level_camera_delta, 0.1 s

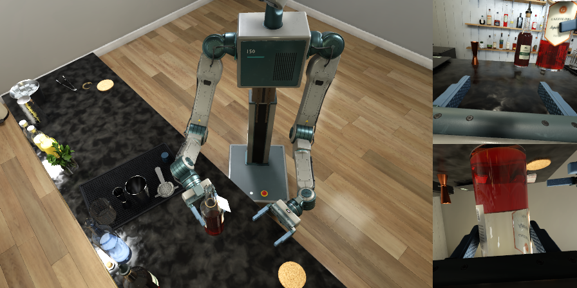R -68 966 425, 53 28 -80, 83 -1 55, 76. L 122 1067 409, -81 0 -58, -58 0 81, 110. Camera 1168, -5 79 61, 100 6 0

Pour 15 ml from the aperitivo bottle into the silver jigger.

R437479537501520502490 L500499501500500500500
